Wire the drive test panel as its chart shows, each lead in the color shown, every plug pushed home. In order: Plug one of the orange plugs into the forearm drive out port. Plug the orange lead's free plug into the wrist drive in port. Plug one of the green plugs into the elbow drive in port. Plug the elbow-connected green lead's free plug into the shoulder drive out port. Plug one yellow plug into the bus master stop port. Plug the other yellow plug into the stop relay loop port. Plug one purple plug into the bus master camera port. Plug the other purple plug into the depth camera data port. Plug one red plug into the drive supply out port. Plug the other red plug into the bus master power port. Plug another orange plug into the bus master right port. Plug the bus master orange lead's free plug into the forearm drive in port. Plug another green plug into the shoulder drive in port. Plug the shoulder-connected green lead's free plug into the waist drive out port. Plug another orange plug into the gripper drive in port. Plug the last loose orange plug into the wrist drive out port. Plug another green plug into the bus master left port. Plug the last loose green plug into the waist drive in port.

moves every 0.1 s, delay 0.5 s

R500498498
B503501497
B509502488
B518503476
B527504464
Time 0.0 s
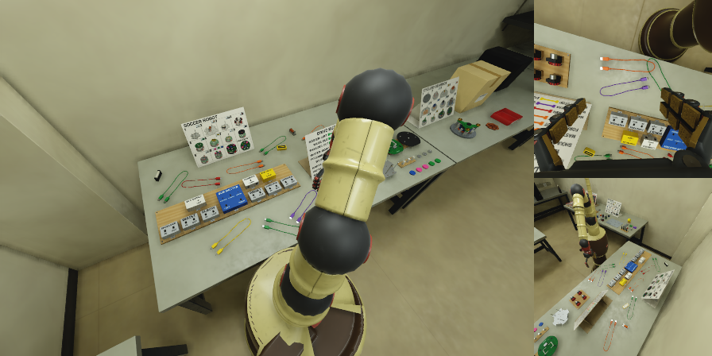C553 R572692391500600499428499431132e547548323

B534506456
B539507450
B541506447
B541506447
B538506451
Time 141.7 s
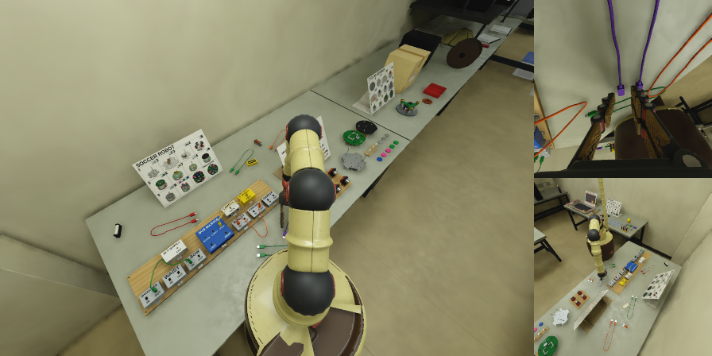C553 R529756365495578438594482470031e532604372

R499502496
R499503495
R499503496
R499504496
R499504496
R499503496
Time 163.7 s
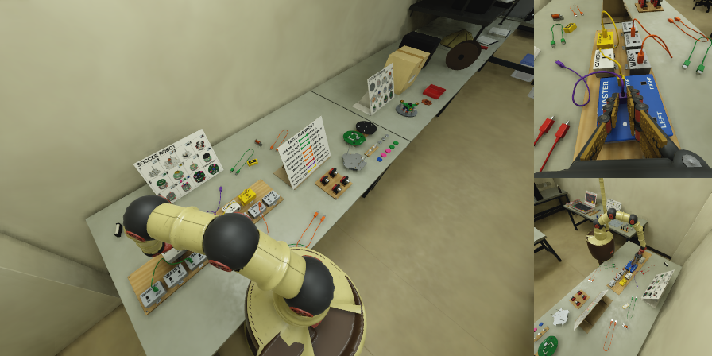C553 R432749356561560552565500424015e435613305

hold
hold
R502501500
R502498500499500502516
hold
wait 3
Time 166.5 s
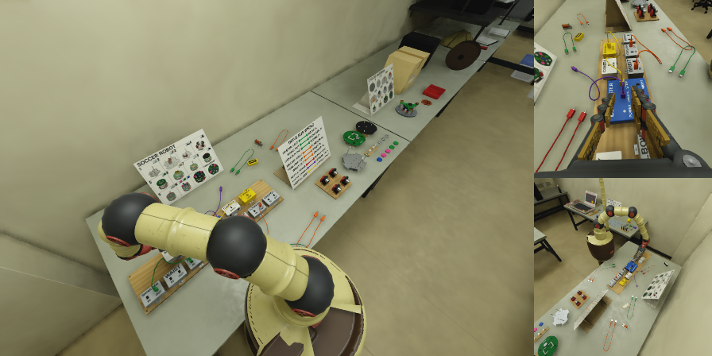C553 R422727347560562551565500424031e437596297

B501521500
B501534500
B501542500
B501544500
B501540500
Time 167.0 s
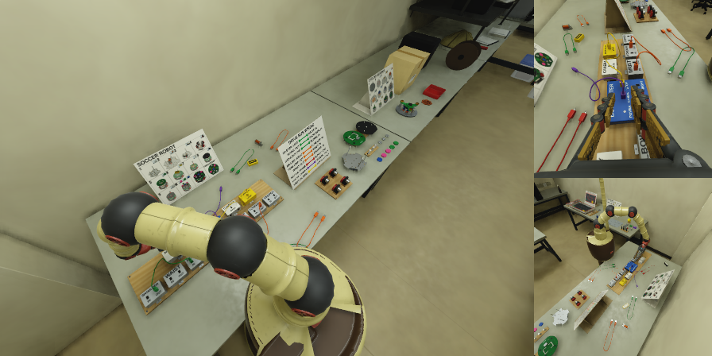C553 R421727346560561551565500424031e436597296

B501531500
B501517500
hold
hold
hold
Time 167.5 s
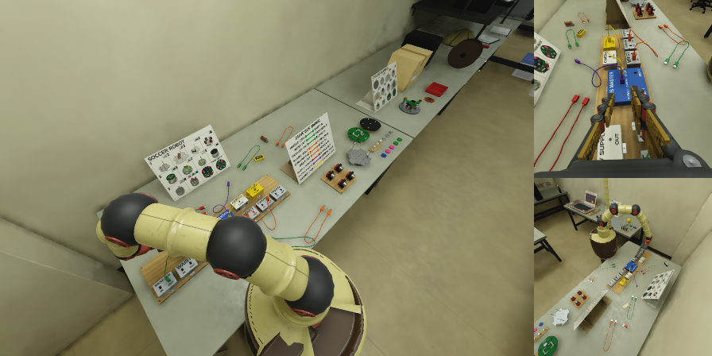C553 R422727347560561551565500424031e436597296

hold
hold
hold
hold
hold
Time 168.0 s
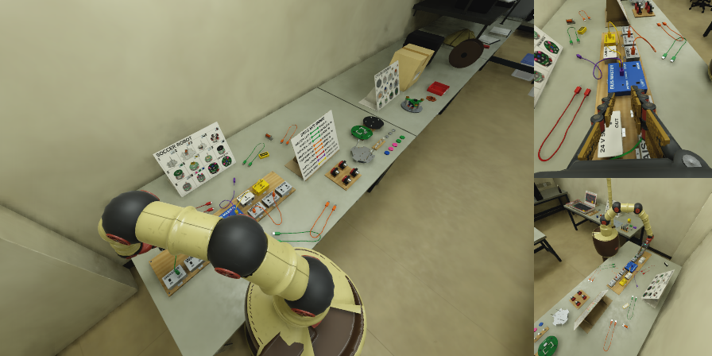C553 R422727347560562551565500424031e437596297

R504488507501502501500
R507478515502505502500
R511473527502508504500
R516474537503511505500
R519478548504515507500
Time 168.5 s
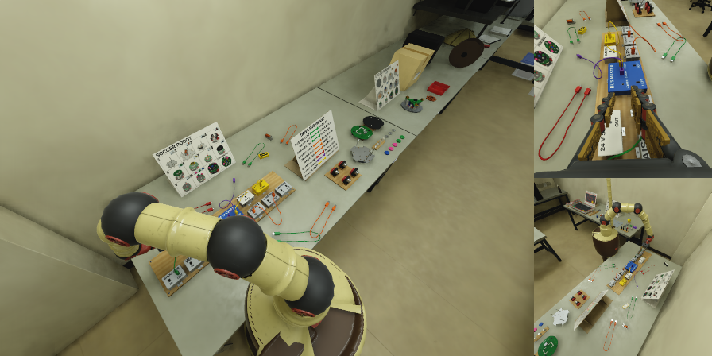C553 R422727347560561551565500424031e437597297

R521484553504518508500
R521490553503520509500
R520494550503521510500
R519497546503522511500
R518498543502522513500
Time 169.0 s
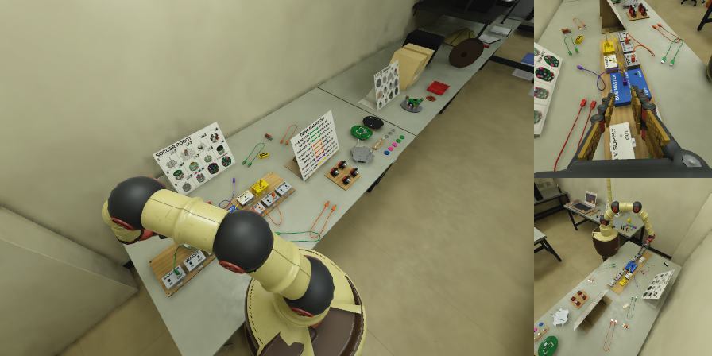C553 R426717360563563545554507416031e444588308

R517498540501523514500
R516498537501523515500
R514499535502522515500
R513499533502522516500
R512499531503521517500
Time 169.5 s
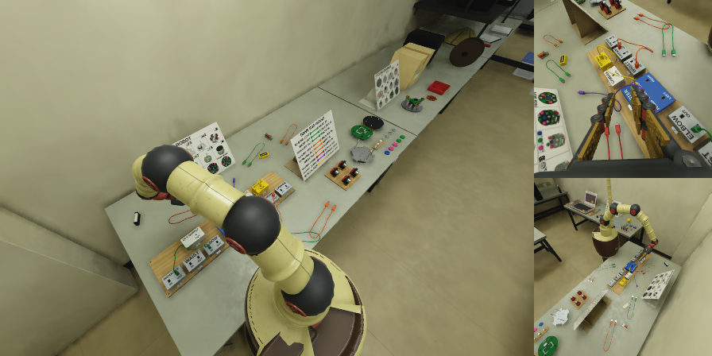C553 R436714385564573524516518403031e454588328

R512499531504521518500
R511501530505521518500
R511502529506521518500
R510505528507520518500
R510507527508520518500
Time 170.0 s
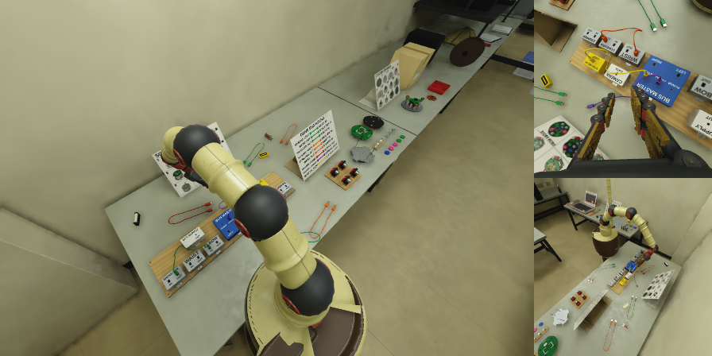C553 R443714405544590501466517408031e468586343

R509510525509519518500
R509513524510519517500
R508517522512519517500
R507521519513519516500
R505525514514518515500
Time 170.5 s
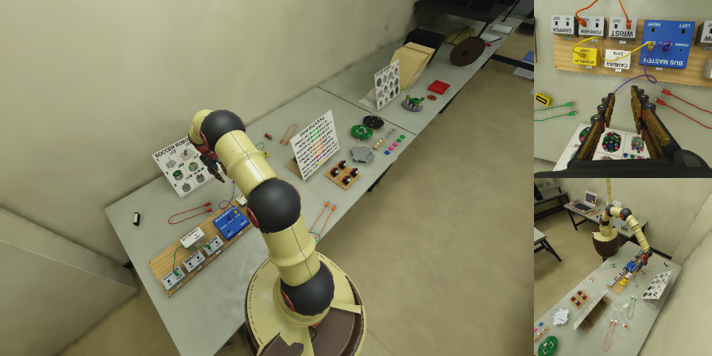C553 R447717420516599499433511426031e482583350

R504528511515518515500
R503532508516519514500
R503534507517519512500
R501535505516517510500
R501534504514515508500
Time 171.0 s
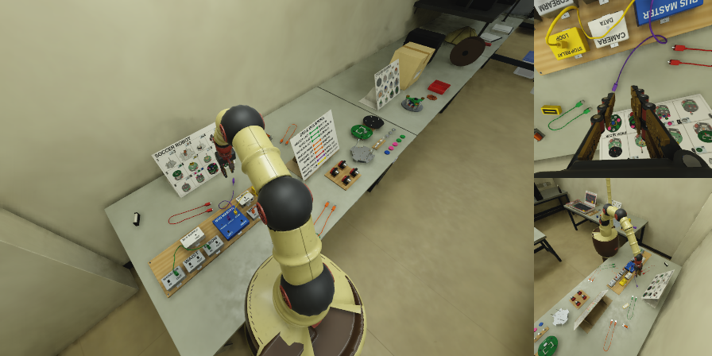C553 R450726432489598518410498456031e491584352

R503533501510511505500
R502530499507506503500
R500522498504502502500
R500515497
R499507497
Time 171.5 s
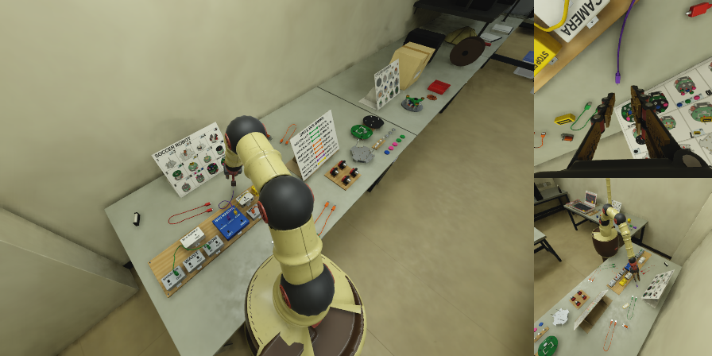C553 R452743438480585549402486485031e489596355

hold
hold
R500498499
hold
hold
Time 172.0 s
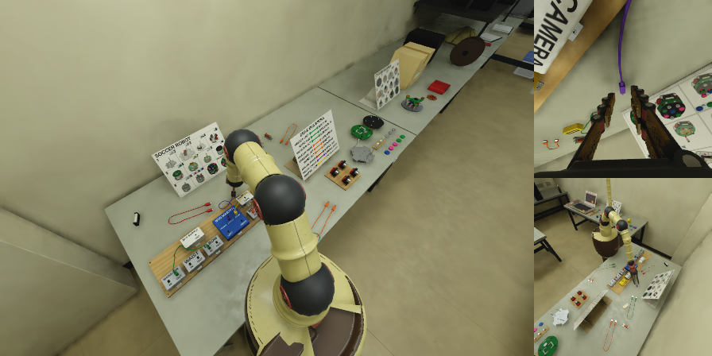C553 R453756439481580557402482492031e487607357

R500498498
R499498498
hold
Re493500507
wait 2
R500499499
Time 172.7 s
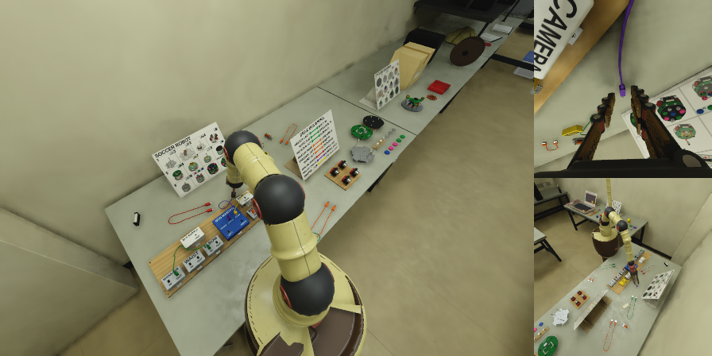C553 R452756438481580557402482492031e487607357

R500501500
R500503500
R501504501
R500503501500500500500
R500504501
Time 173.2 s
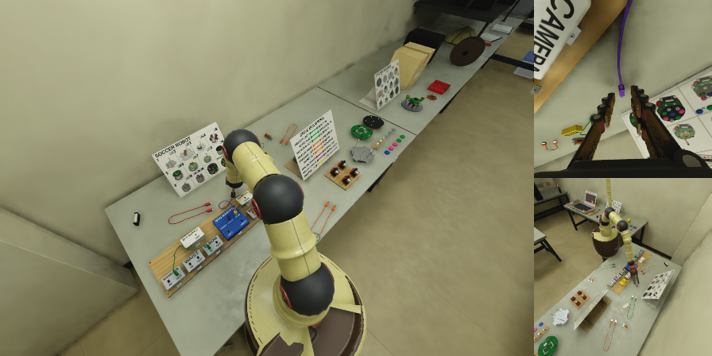C553 R452756438481580557402482492031e486606358

R500504501499500500500
R501504501
R500502501
R500503501
R499502503
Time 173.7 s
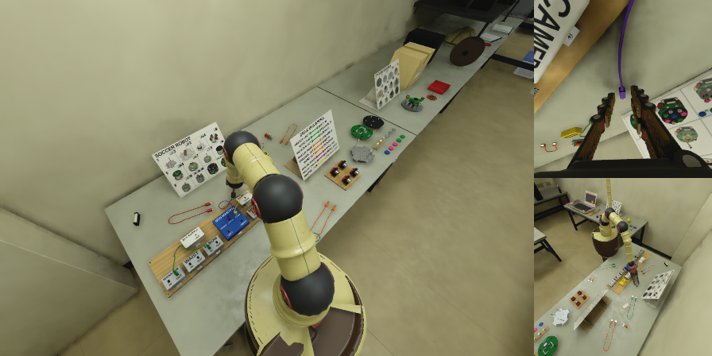C553 R452759440481580557402482492031e486609359

R500502504
R500501504
R499501504
R499501504
R500502504
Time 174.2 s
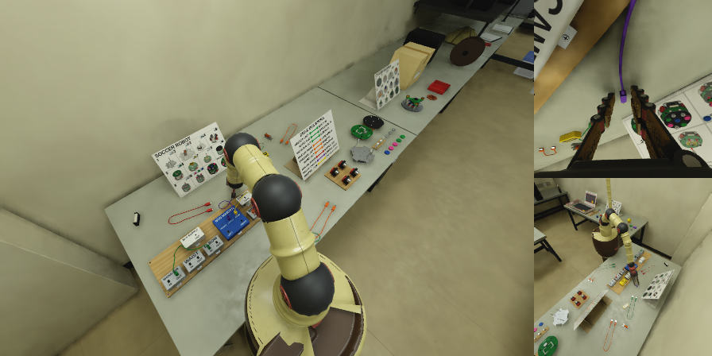C553 R452762441481580556402482492031e486612360

R500503504500500499500
R500499498
hold
hold
hold
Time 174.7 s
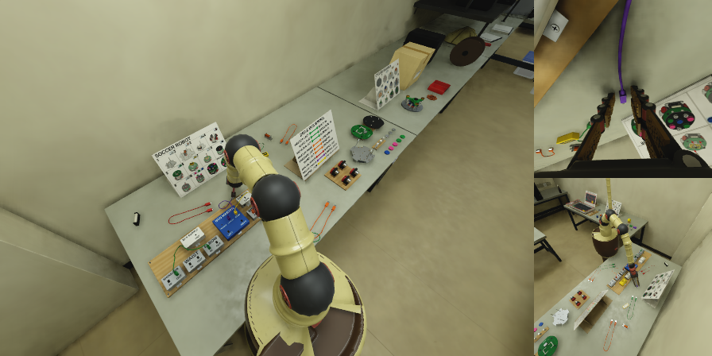C553 R451763444481580556402482492031e486614362

hold
hold
R501499498500500500469
hold
hold
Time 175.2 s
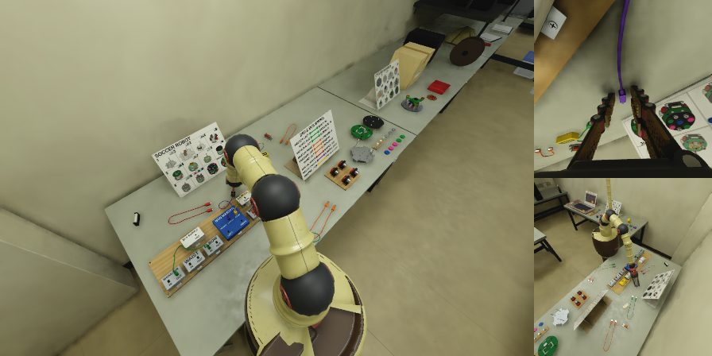C553 R451763443481581556402483492031e485614361

hold
R501499498
hold
hold
hold
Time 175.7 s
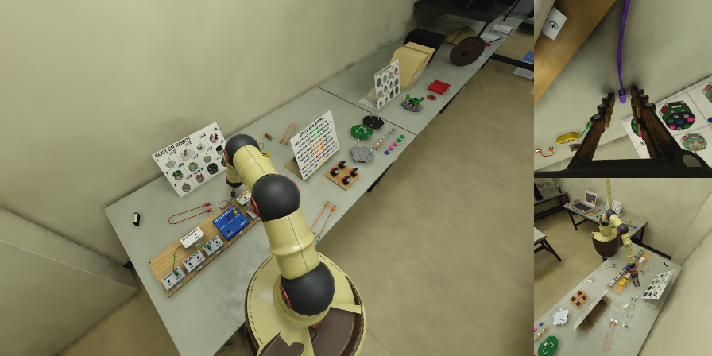C553 R451763443481580556402483492031e485614361

hold
hold
hold
hold
hold
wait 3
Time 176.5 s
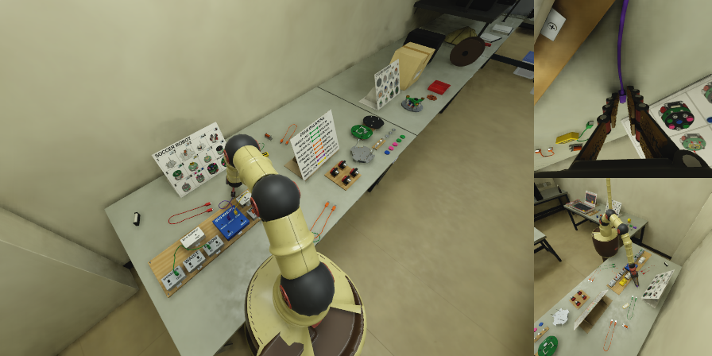C553 R451763443481580556402482492013e486613361

R501497499
R501494499
R501487500
R500478500
R500475499
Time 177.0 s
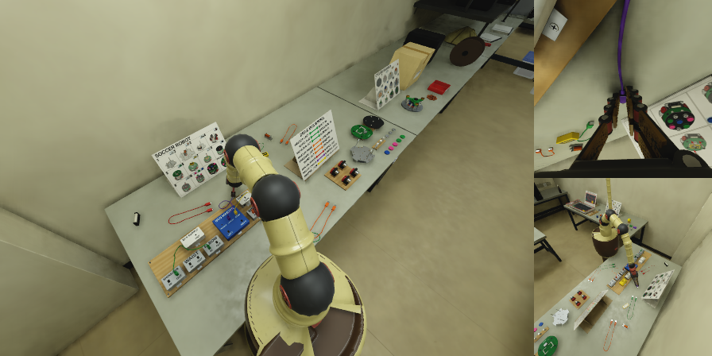C553 R451763443481581556402483492012e486613361

R500479499
R500486499
hold
hold
hold
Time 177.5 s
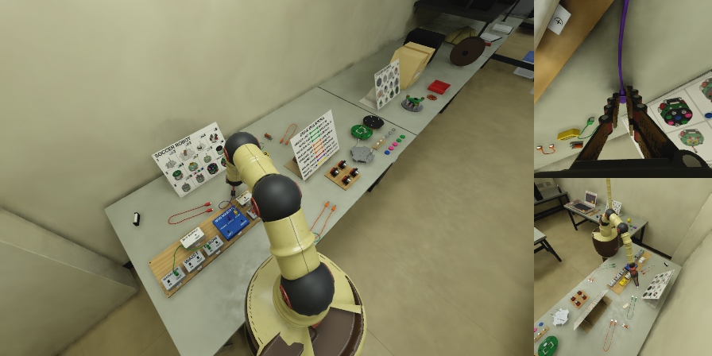C553 R451756443481581556402483492012e486607359

hold
R501497499
R501491499
R501480498498499500500
R502467496494499501500
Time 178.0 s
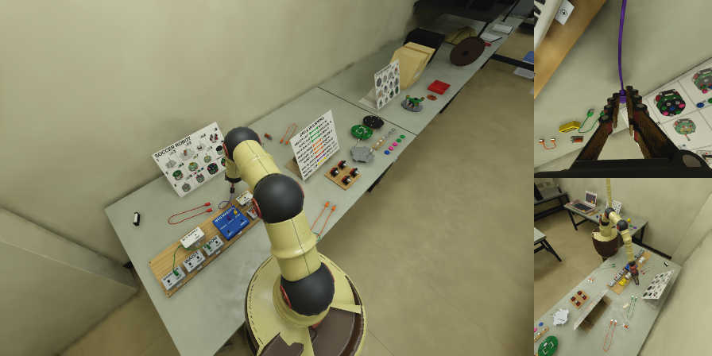C553 R451753443481581556402483492012e486605359

R505458492488500501500
R506453489482502502500e513463494
R508450487478505502500e513465495
R511453484477510502500
R512460482479515503500
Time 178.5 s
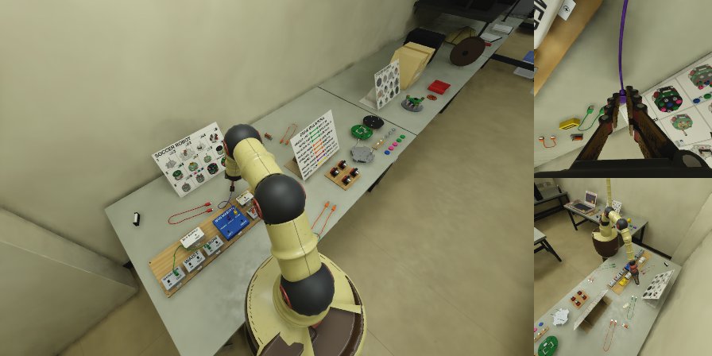C553 R451746442480582553402482492012e489598357

R513470480482520504500
R513476479485523506500
R513483477488524508500
R513489478490525509500
R513494479492525510500
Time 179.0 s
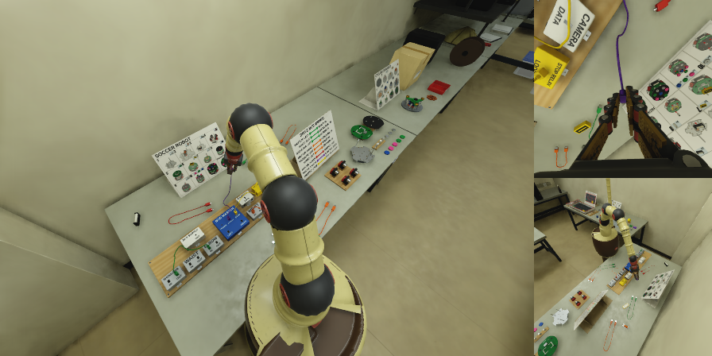C553 R455724436482595525403478512012e495580353

R511496481493525511500
R510497482494525512500
R509498483495525512500
R510500484495524513500
R509501484496524513500
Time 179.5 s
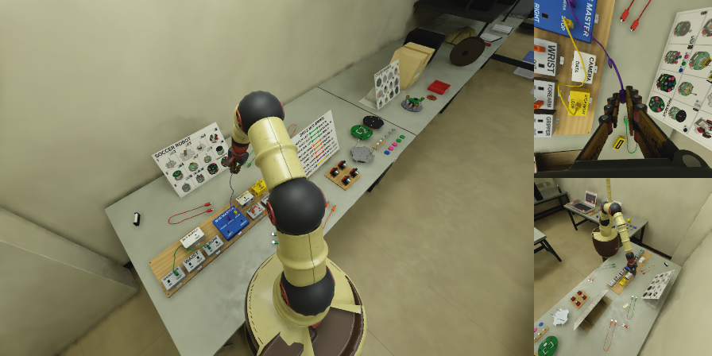C553 R462716425475596515425471560012e502571349

R509501485496524514500
R508502485496524514500
R508503486496523515500
R508504487497523515500
R507506487497524515500
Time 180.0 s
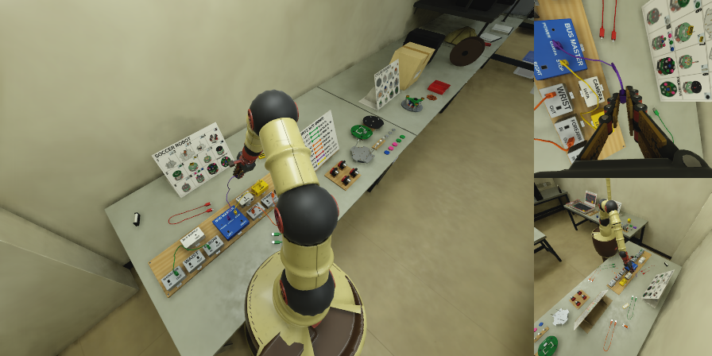C553 R467717417461590521467465588012e509569344

R507508487497524515500
R506510488497523516500
R505512490498522516500
R505515492498522516500
R505516493497523517500e500524498
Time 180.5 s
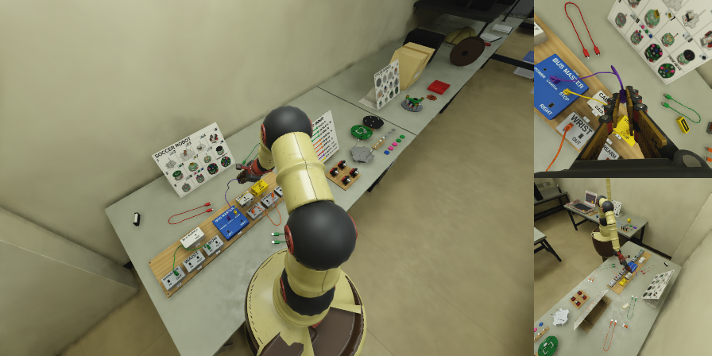C553 R471720411450580534516470594012e516574335

R504517493497522517500e497522507
R503518494498520515500e495521513
R502519496499515512500e493522517
R502523497500509507500e494523519
R502522497500504503500
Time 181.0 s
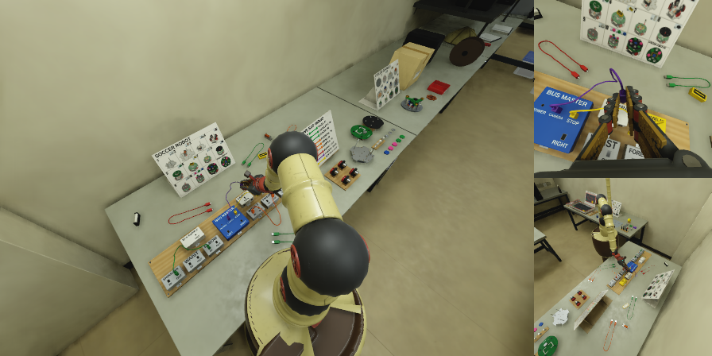C553 R473726408446568550555484582012e519585329

R501517498
R500509498
hold
R500499498
hold
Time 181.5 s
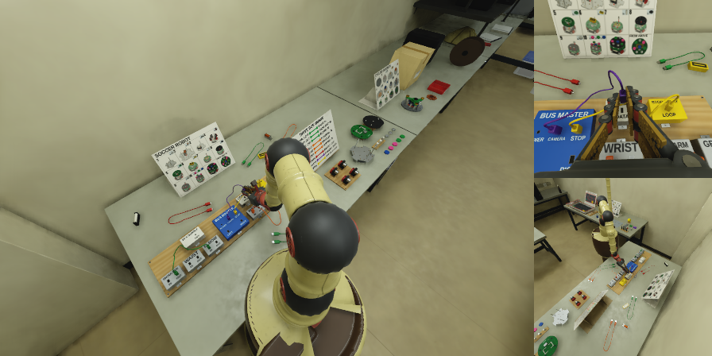C553 R474737406447559561574497567012e517595336

hold
R500500499500500501500
R500502498
R500503498
R500504498500501500500
R500504497
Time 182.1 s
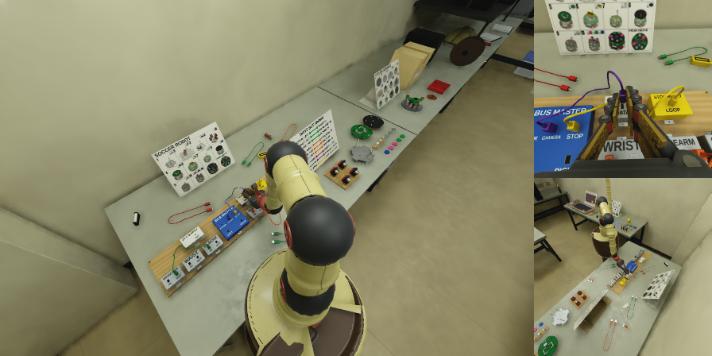C553 R474740406447559561574497567012e516598337

R501504497
R501504497501500501500
R500504498
R499502499
R499501500
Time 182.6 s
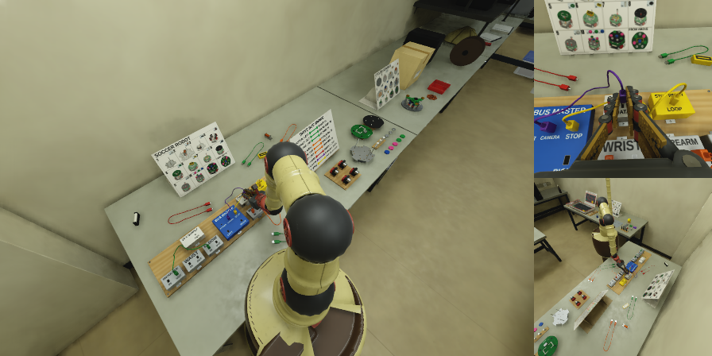C553 R474742405447559561575498566012e516600338

R499502499
R499502499
R499501500
R499500500
R500501499
